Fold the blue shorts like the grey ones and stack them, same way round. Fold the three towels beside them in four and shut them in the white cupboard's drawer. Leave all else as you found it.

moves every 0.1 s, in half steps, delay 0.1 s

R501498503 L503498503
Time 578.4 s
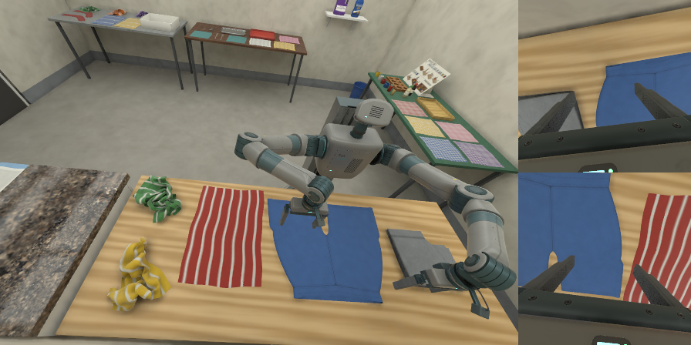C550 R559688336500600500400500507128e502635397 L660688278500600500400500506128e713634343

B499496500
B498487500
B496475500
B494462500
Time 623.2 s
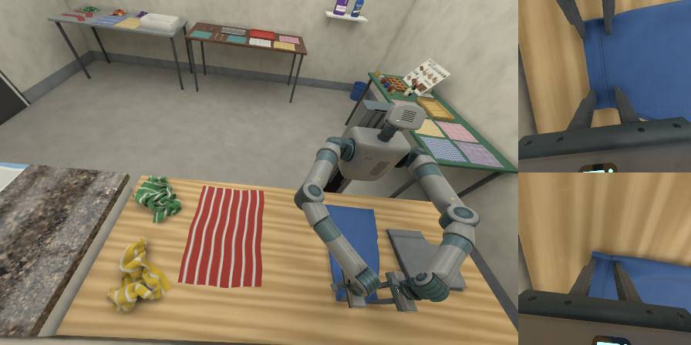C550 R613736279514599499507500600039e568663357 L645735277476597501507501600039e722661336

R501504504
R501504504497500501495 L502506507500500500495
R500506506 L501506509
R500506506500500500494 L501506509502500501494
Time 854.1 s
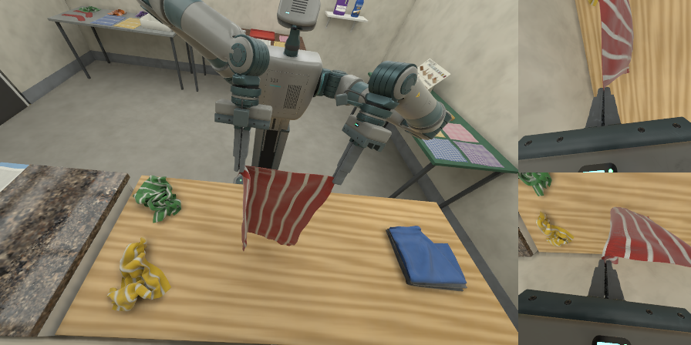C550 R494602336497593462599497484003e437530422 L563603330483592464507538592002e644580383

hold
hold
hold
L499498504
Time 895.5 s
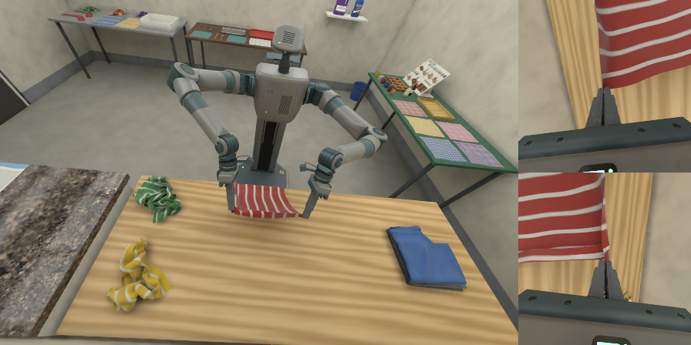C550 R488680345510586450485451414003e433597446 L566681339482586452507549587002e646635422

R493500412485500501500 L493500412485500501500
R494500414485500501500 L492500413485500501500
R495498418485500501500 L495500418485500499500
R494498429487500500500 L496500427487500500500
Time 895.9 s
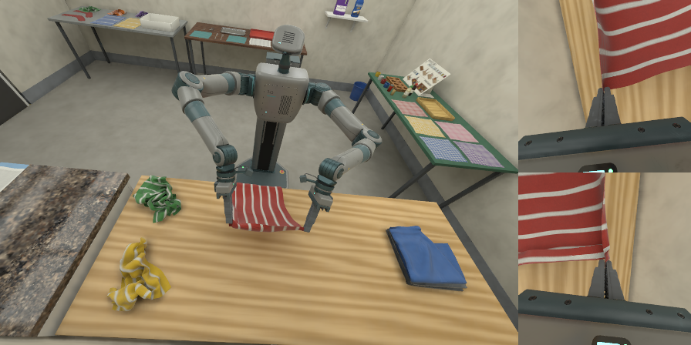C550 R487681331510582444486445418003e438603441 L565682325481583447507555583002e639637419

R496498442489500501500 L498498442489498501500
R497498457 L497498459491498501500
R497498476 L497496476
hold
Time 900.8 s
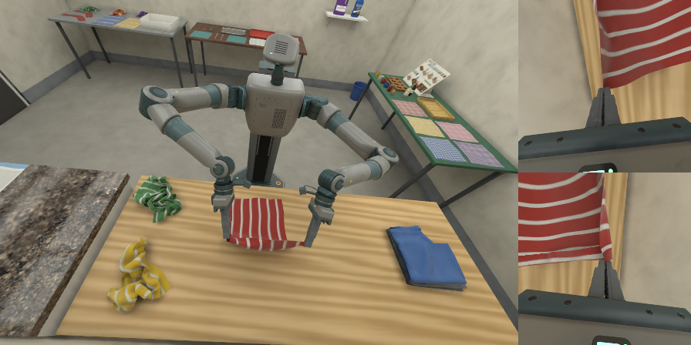C550 R486681318509578439486440421003e416604411 L564682312482578441506561579002e649640394

R512498546e469578498 L515498545 B516496499
R511498544e475572498 L513498544 B515496500
R511498544e482570496 L513498544 B515496500
R512496542e487570496 L514496542 B515496500
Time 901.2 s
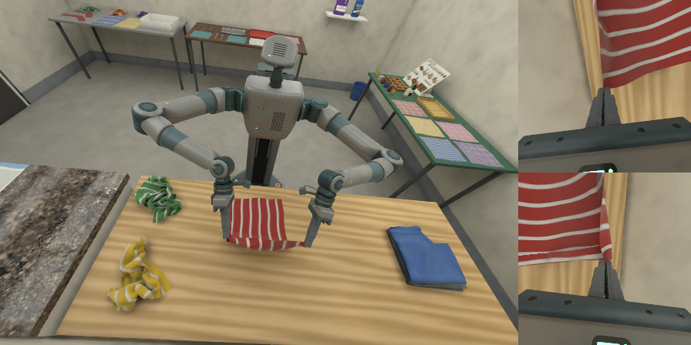C550 R486681318509578439486440421003e408615404 L564682312482578441506561579002e651639390

R512498540e489568496 L512498540 B514496500
R511500537e493564496 L511500537 B513497500
R512498535e497558495 L511498537 B513497500
R512498535e499552496 L512498535 B512497500
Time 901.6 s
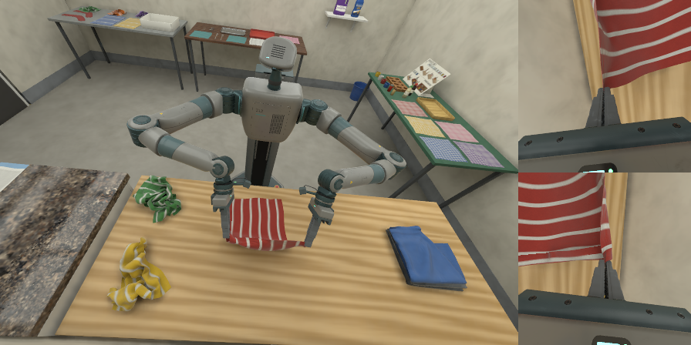C550 R486681318509578439486440421003e403626398 L563682312481578441506561579002e653639387

R509498530e499546497 L510498533 B511497500
R507498530e501546496 L509498530 B510497500
R507498530e501544496 L507496530 B510498500
R506498527e503536497 L506498527 B509498500
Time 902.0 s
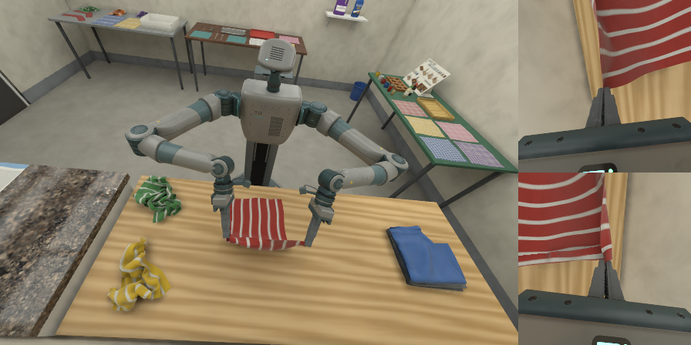C550 R486681318509578439486440421003e401633393 L564682312481578441506561579002e654639384

R507500523e503534497 L507500523e504504506 B508498500
R508498521e505530497 L508500521e507502504 B507498500
R505496518e505526497 L506496519 B506499500
R505498516e505524497 L505498516e508498502 B505499500
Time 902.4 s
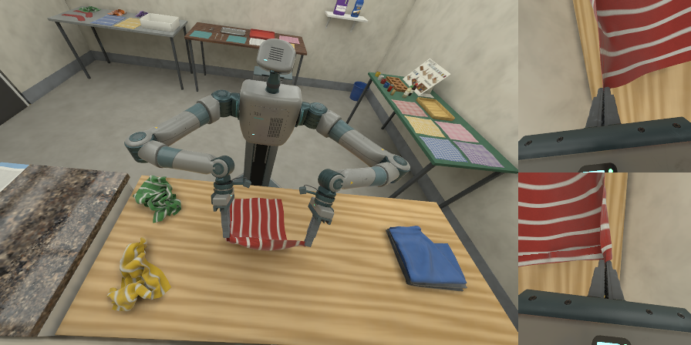C550 R486681318509578439486440421003e400638389 L564682312481578441506561579002e655639382

R504498514e505518497 L504496514e504500501 B504499500
R503500511e503516499 L503498511e503506499
R501498509 B501499500
L500496506
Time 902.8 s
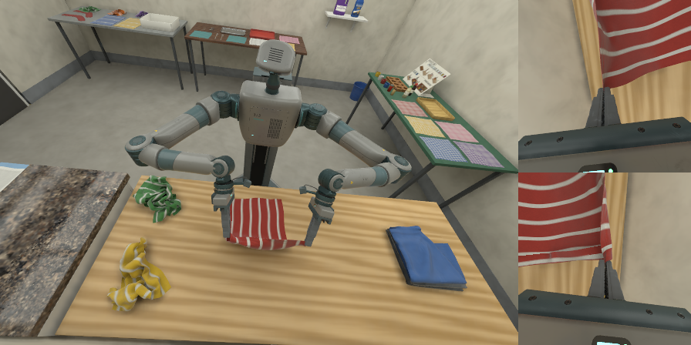C550 R486681319509578439486440421003e400641388 L564682313481578441506561579002e656638382

hold
R499498502
hold
hold
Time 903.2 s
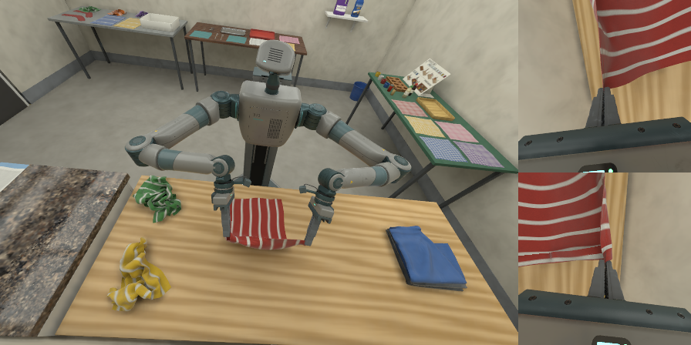C550 R486681319509578439486440421003e400642387 L564682313481578441506561579002e656638382

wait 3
R496506494502500501500 L497504495502500501500
R492514485504500499500 L493514483504500499500
R488528471509500499500 L489526469507500498500
R484538459511500499500 L484536459509500499500
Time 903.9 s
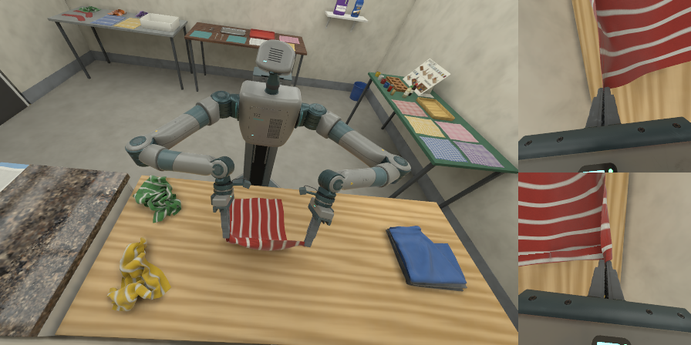C550 R485682318509579440486441420003e400642387 L563683312481579442506560580002e655639381

R480546451513500498500 L482542452511500499500
R481550450513500498500 L481546450513500500500
R481550450513500498500 L481548450513500500500
R480550451513500500500 L483548450513500498500
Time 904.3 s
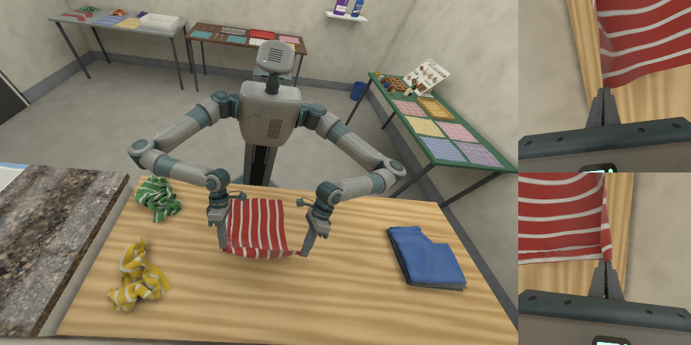C550 R483690310510583446485447416003e401645387 L560690304482583448506554584002e650641377

R480550451513500500500e521516486 L482550452513500498500
R481552454513500500500e524514485 L482550452513500500500
R481552454513502498500 L481550454513500500500
R481552454513502498500 L483552455513500500500
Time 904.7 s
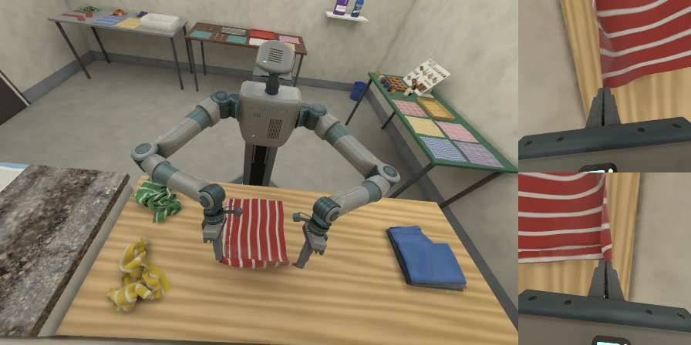C550 R480698302510587452485454412003e404648385 L558698296482587454507547588002e643644372

R481554454513502498500 L483552456515500499500
R481554454515500499500 L483552455515500499500
R481556456517500499500 L483552456517500499500
R482556458517500499500 L483556456517500499500
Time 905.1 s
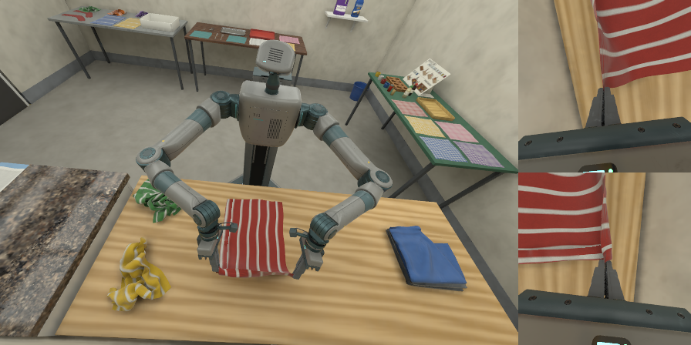C550 R477707294511591460484462409003e408651382 L555707288483591462507540592002e634647368

R484556459517500499500 L482556458518500497500
R484556459517500499500 L482556458518500497500
R482556458520500498500 L484556459518500497500
R484558459520500498500 L484558459518500497500
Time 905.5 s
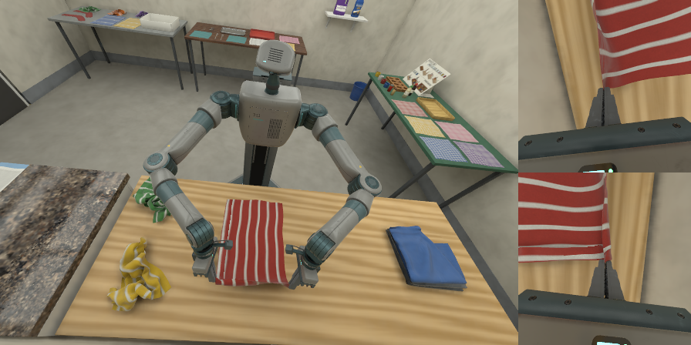C550 R474716287512595470484471405003e416654379 L552716281484595472508530595002e623650363

R483558461520500498500 L485560462520498498500
R486558464519500500500 L486558464520498498500
R488554467519500500500 L488554467520500498500
R490550472519500500500 L490548472520500498500
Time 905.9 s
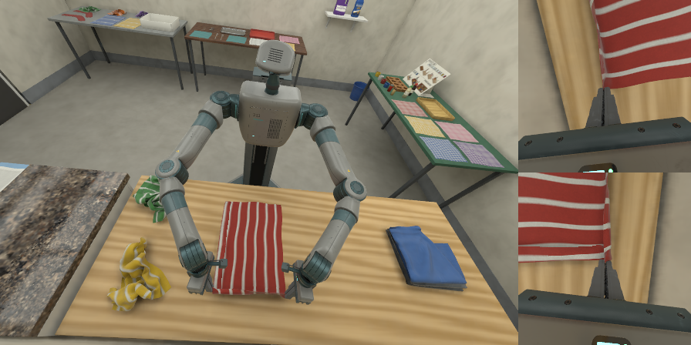C550 R471726281513597481484483403003e427656374 L550726275484597483508519598002e608654359

R492540479515502499500 L492540479515500499500
R494528487511502499500 L495530490511500497500
R497516497 L499518497
L499506504
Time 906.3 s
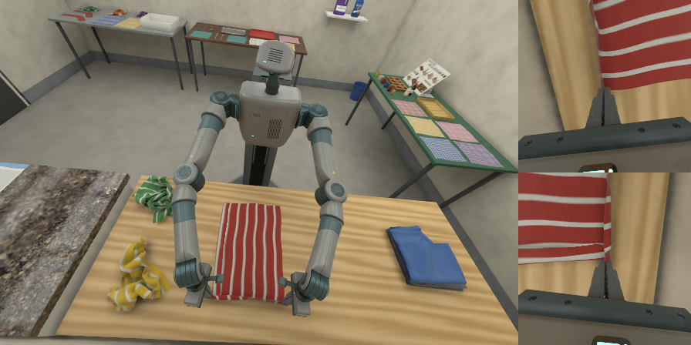C550 R470732277514598489484491402003e445657368 L548732270485598491508510599002e588656357

R500500506501500503500
hold
hold
L504498508502498501500
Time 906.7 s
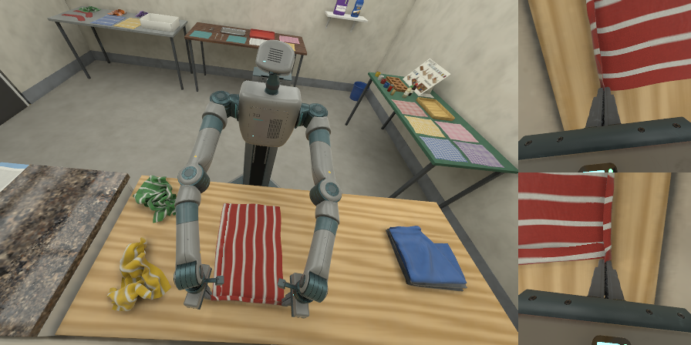C550 R470733276513599491484493402003e450656367 L548733270486599492508509599002e582655357

hold
L501496509
hold
hold
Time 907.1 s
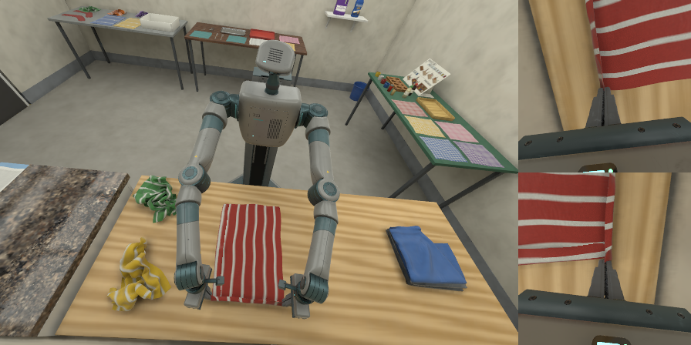C550 R470734276513599491484493402003e451656367 L548734270485599493507509599002e580655357

hold
hold
R499498502494500500511 L501496504492500499512
R498496499485500501521 L501496504485502501523
R496496492476500503500 L503496497477502501500e601514506
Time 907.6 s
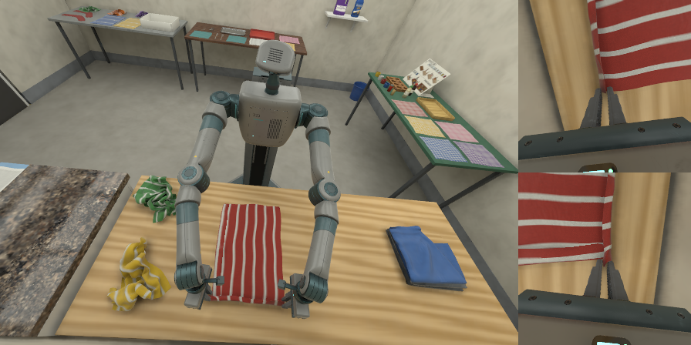C550 R470734276513599489484491402023e450656367 L548733269486599491507510599024e581655357

R497492484468500502500 L502494488470502503500
R496486473466500500500 L497486478467500504500
R495482469468500500500 L495482471471500505500
R497476476 L495478477480500504500
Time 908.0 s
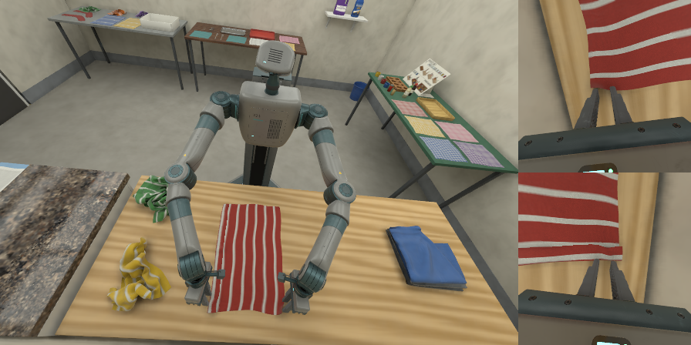C550 R469733272511596474484475404024e436659371 L548732267485596476508526596025e598657358

R498472487490500499503 L498474487
R499466497498500499500 L499466497497500501500
R499462504 L501462503
R499458508502500501500 L500456506
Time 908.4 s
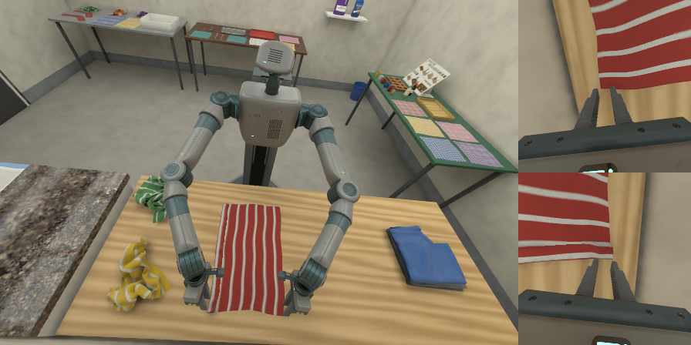C550 R469729270512594468484470406027e432659372 L548729264484594470508532595025e602656358

R499454510503500499500 L499454510503500499500
R500452513 L500452513
R502454513503500499500 L499454515504500499500
R502462513 L499462515
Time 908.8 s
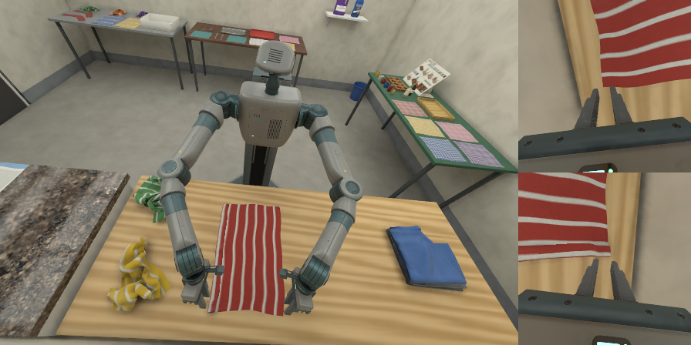C550 R469722271512594469484471406027e430655372 L547722265484594471508531595025e603653358

R501468511502500501500 L500468513
R501478509
L500488506
L499494504
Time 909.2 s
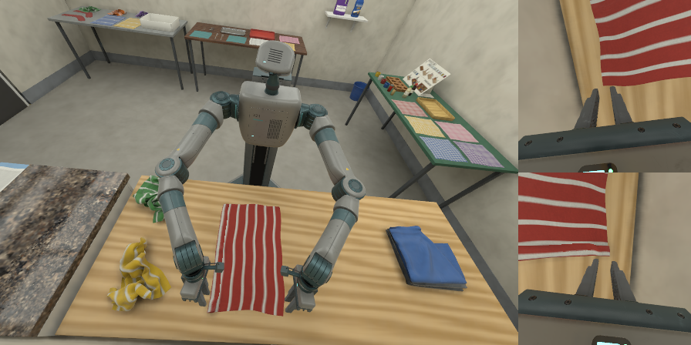C550 R469717272512595470484472405027e429652372 L548718266484595472508529595025e604650358

R499498504
hold
hold
R500494506501492503500 L500494506500498500500
R499490510501484504500 L498490512502494501500
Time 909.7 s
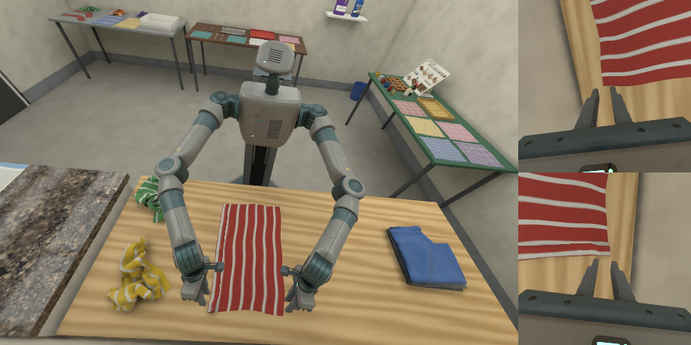C550 R469717272512595470484472405027e429652372 L547717266484595472508529595025e604650358

R499484515501472509500 L496484518503490499500e494484498
R498480518501462511497 L495480522504486499500e492484498
R498478520500456513500 L494478525504484499500
R496476524502452513500 L493478527506484500500
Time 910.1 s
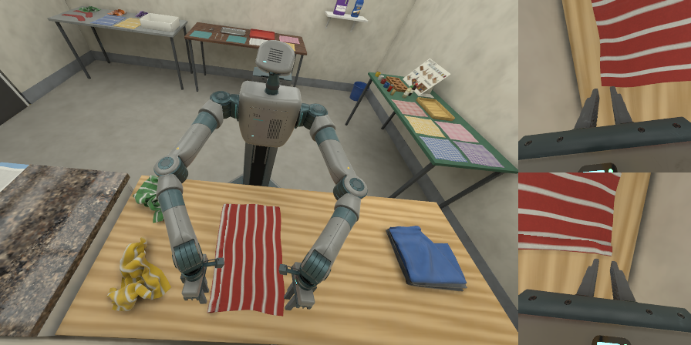C550 R469715274512595472500472404024e428651372 L547715269486595473503528596025e605648358

R496476524501452515500 L492478525507482498500
R499476523501452515500 L491476527507482498500
R498478525501452515500 L491478527507482498500
R498478525502452513500 L493478527506482500500
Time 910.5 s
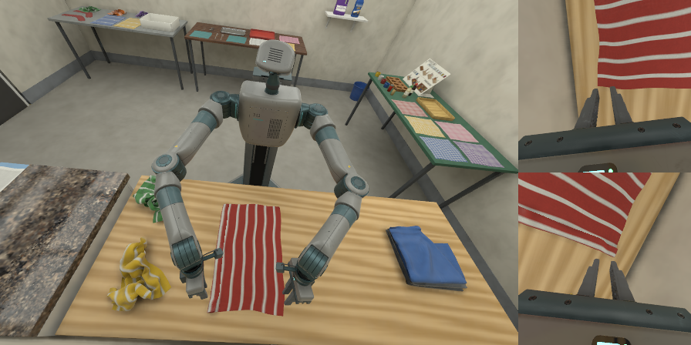C550 R468712277511596476527474407024e427648373 L545712272489596475493525597025e605646358

R498478525502452513500 L493478527506484500500
R501478523502452513500 L493478527506482500500
R500480525501452515500 L493480529507484498500
R500480525501452515500 L493480529507482498500
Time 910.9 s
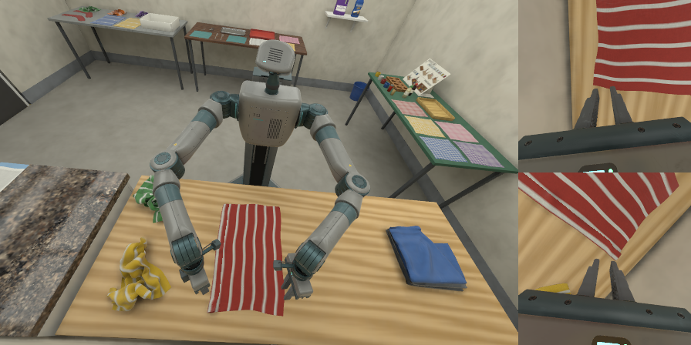C550 R468709281510597480552478418024e426646373 L544709276491597477484521596025e605644358

R498482525501452515500 L493482529507482498500
R500482525502452513497 L491482529506482500497
R500482525502452513500 L493482527506484500500
R500482525502452513500 L493482527504484499500
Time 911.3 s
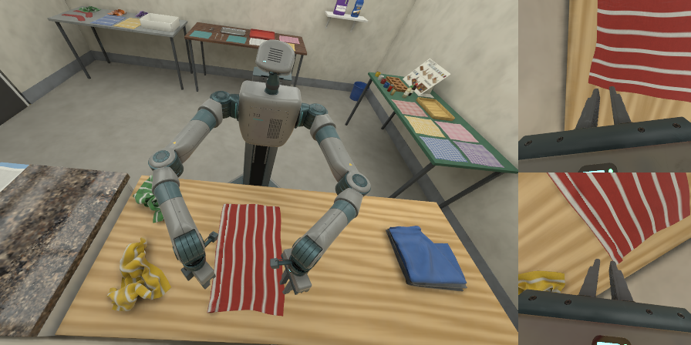C550 R468706284507598483573483434021e425643373 L543706280494598480475518595022e604642357

R500484527501450515500 L493484527505484497500
R500484527501450515500 L493484529507482498500
R500486527501452515500 L493486529507482498500
R502486526501452515500 L493486529506482500500
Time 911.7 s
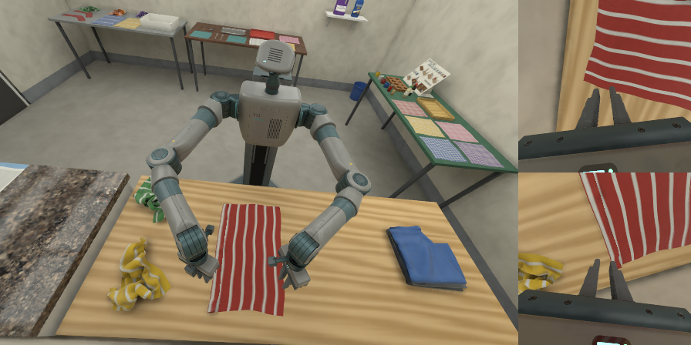C550 R468704288503599485589490456021e424641373 L542704284497598483467515593022e604641357

R502486526502452513500 L493488529506482500500e492490499
R504488527502452513500 L495488530506482500497
R503488528503452509500 L495488530504484499500
R503490528502450507497 L495490530504484501500
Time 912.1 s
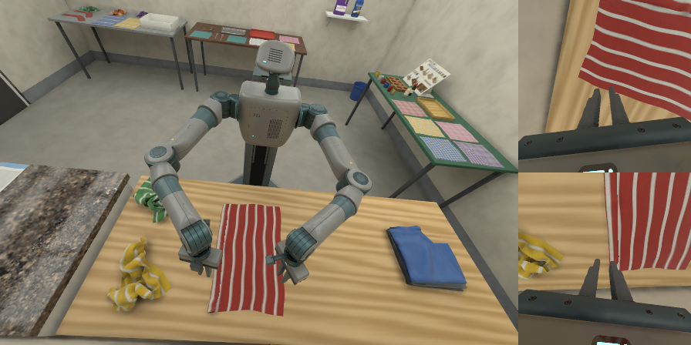C550 R468703291500599486597497478021e423639374 L541703288498599485458513590019e604639357

R503490528503450505500 L495490530504484501500
R503490530503450505500 L495490530504482501500
R505490531503450505500 L494490532504484501500
R505490531503450505500 L494490532502484501497
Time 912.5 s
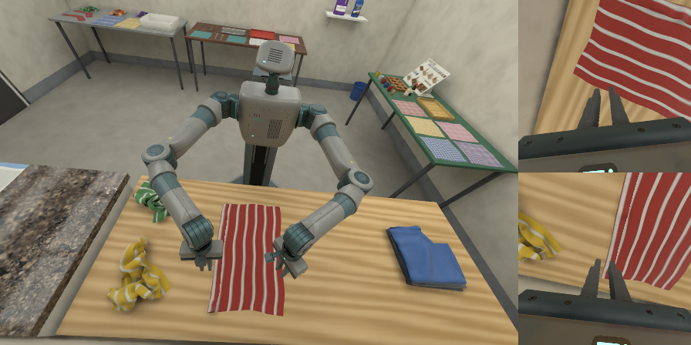C550 R468701296500599487600501508018e420639375 L539701293499599487449511586019e605638357

R505490531503450505500 L493490534504484501500
R505488531503450505497 L493490534504482501500
R505490531503450505500 L493490534504482501500
R507490532503450503500 L493490534503484503500
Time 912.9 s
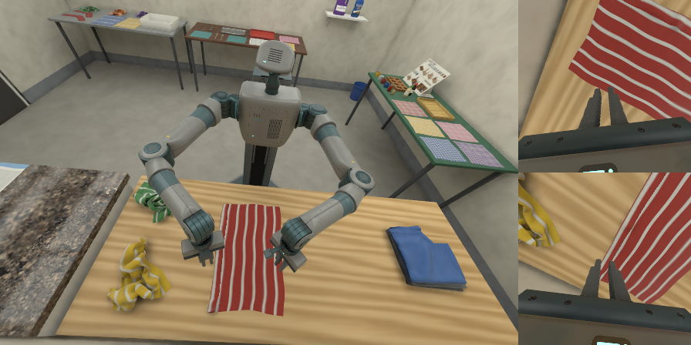C550 R469700300500599489593504535015e418638376 L538700298500599489442509581016e606638358

R506492533503450503500 L495490534503484503500
R507492532503452503500 L496492532504484501500
R505494525503466503500 L496494524502488501500
R504496514501480503500
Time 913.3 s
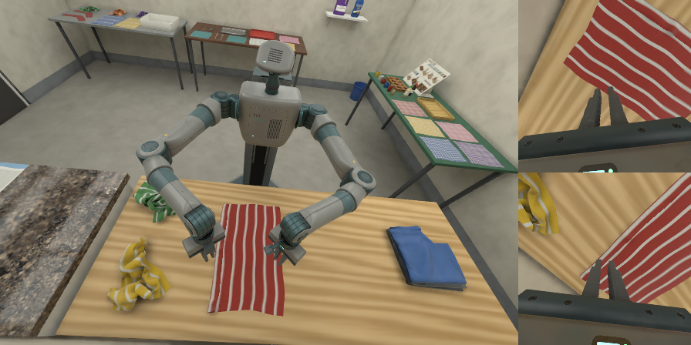C550 R470699305501600490581505559015e415637378 L537699302500600490435507575016e607638358

hold
R501498503
hold
hold
R503494511499484502500e503492499 L501496511502494501497
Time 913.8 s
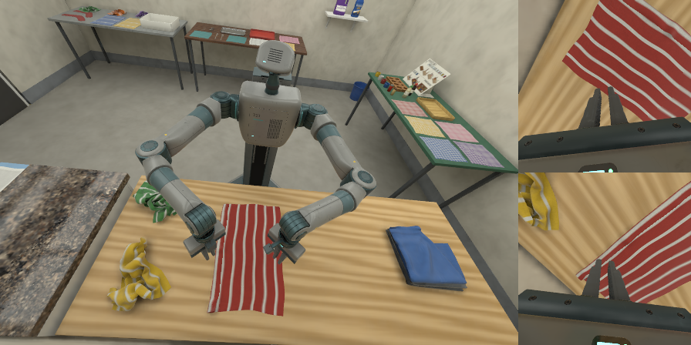C550 R470699306501600491577505564015e415637378 L537699303500600491433507574016e608638358

R504492520501470503497 L498496520502490501500
R505492529501456503500 L496494526502486501500
R507492532503452503500 L495494530502484501500
R507494532503450505500 L496494530504484501500
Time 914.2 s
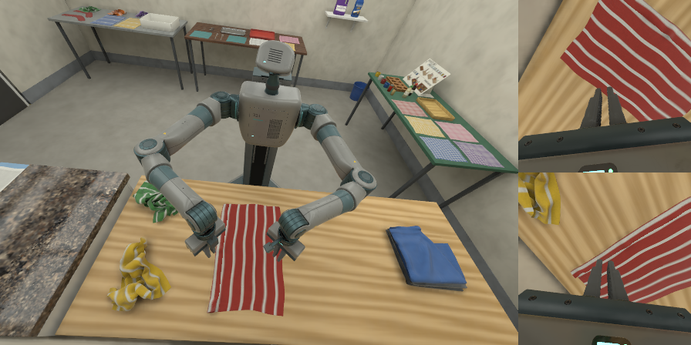C550 R471698308501600492566506575012e414636378 L537698306500600491429506571013e608638358

R507494530503450505500 L496494530504484501500
R507494530503450505500 L496494530504484501503
R507494530503450505503 L495494530504482501500e500498500
R506496527503450505500 L495496530504482501494e500498500
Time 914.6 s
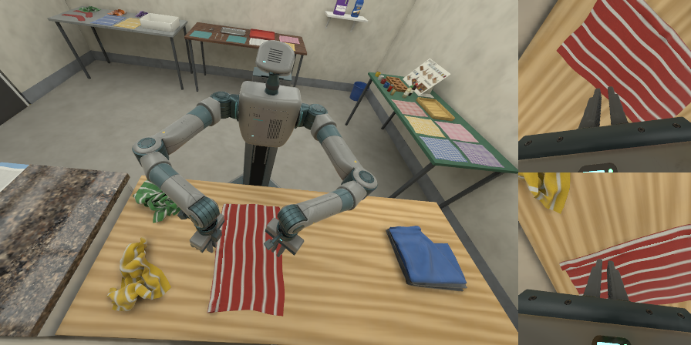C550 R471698312501600493546506589012e412635379 L536698310500600493424505565016e609638358

R506496527503450505495 L495496528502482501500
R506498525503450503500 L496498526502484501500
R506498525503450503500 L496498524502484501500
R506498525501450503500 L496500526502484501500
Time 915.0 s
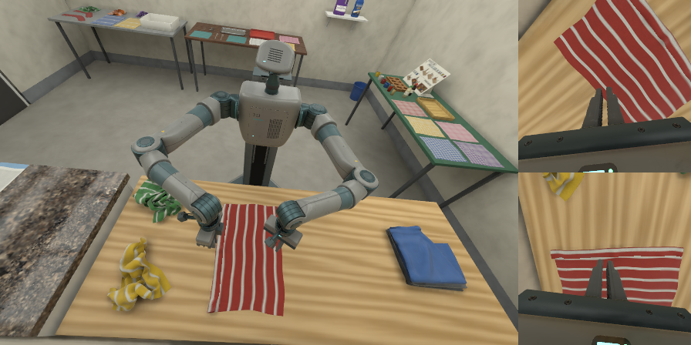C550 R472697317500600495517505598009e411635380 L535697314500600494417503556009e610637358

R506498525501450503500 L496500526502484501500
R507498523502450501500 L496500526502484501500
R507498523502450501500 L496500524502484501500
R506500521502450501500 L496502524502484501500
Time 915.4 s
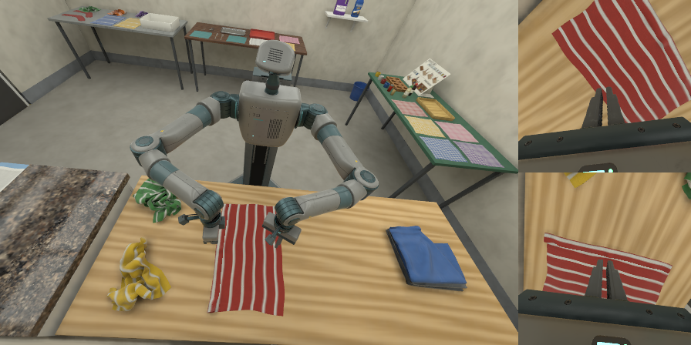C550 R473697320500600496489504599009e410635381 L534698318500600495413503549009e610638359

R505500523501450503500 L497502522502484501503
R508500521501450503500 L494504523502484501503
R508498521501450503500 L497504522502484501503
R508498521502450501500 L497504522502484501496
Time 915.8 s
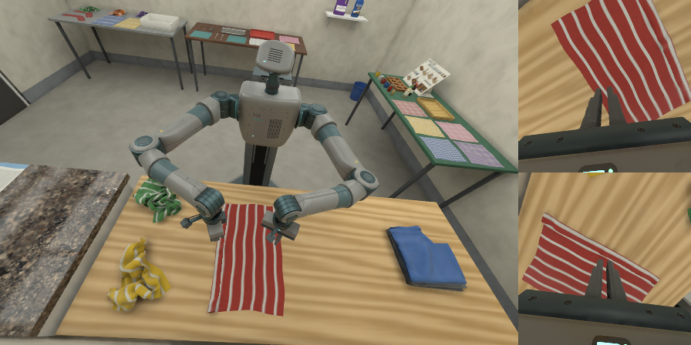C550 R474698323500600496462503593009e409635381 L534698321500600496409502541012e611639359

R508498521502450501503 L497506522502484501500
R508500521500450500503 L497506522502484501500
R508500521500448500496 L497506522502484501500
R508500521502448501500 L498506520502484501500
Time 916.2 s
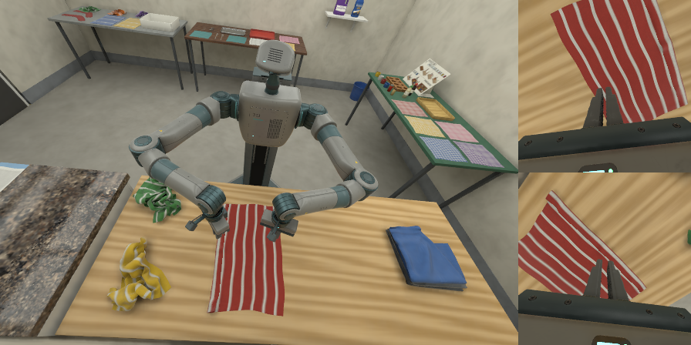C550 R475698326501600497439503579012e408635382 L533699324500600497406501533007e611640359

R508500520502450501500 L498508520502484501500
R508502520501450503500 L498508520502484501500
R508502520501450503500 L498510520502484501500
R508502520501450503500 L496508520502484501500
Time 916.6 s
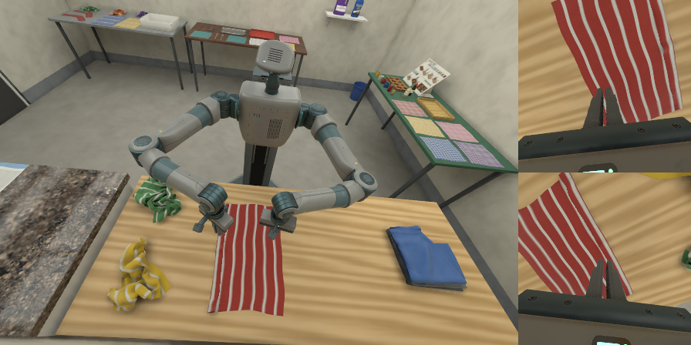C550 R476698329501600498419502559006e408636382 L532701327500600498403501525007e611641359

R509502518502450501500 L496510520502486501500
R507502517502450501500 L496510518502486501500
R507504517502450501500 L498512518502484501500
R508504515499454502500e503496499 L499510516500484500500
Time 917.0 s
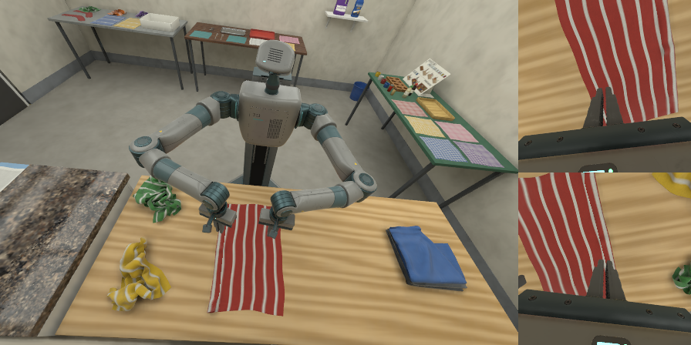C550 R477699332501600499406501534006e408636382 L532703330500600499401500517007e611642359

R508504515499458502500e506500496 L499510515500486500500e502502501
R506502513499466502500e503498499 L498508512500490500500
R505500510502474501500 L499504510502492501500
L500502506
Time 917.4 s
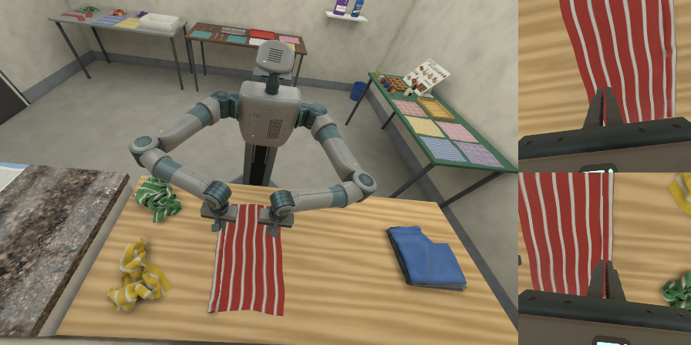C550 R478700334500600500401500513006e408636382 L531705332500600500400500509007e612643359

R501498503500492500500
hold
hold
hold
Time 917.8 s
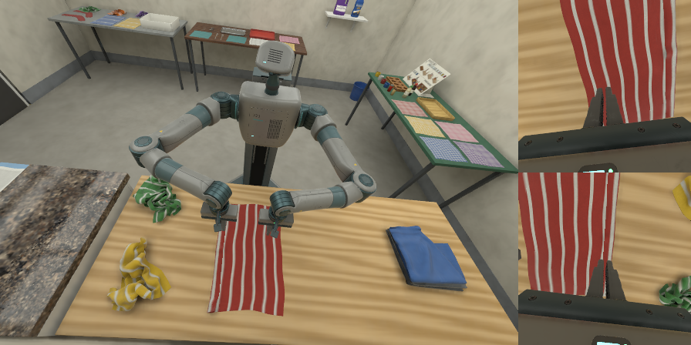C550 R479700334500600500400500508006e408636382 L531705332500600500400500508007e612643359

R508510496501500498500 L501506496
R514524490 L499516489
R523546480499500496500 L499532479
R528564473498500493500 L499546472498500499503
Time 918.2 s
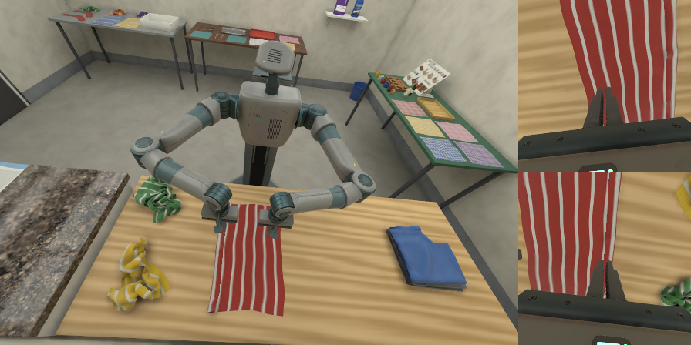C550 R480702333501600500400501508006e409637381 L531706331500600500400500507007e611644359

R528574471499500491500 L499556470498500499503
R526578473499500491500 L497560472
R523580476499500491500 L498564474
R520580477499500491500 L497566476
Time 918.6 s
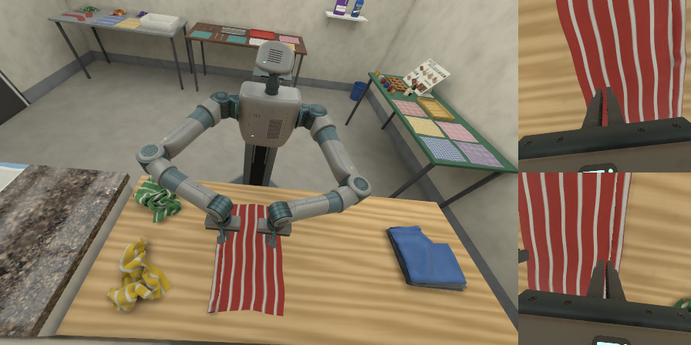C550 R483712329505600500400504507006e412644380 L531714327500600500400500507009e609648359

R513580479499500491500 L499572479
R507578484498500493500 L500574481497500501503e488538505
R504574487 L501572485497500501503e488536505
R501566490 L499566489499500502495
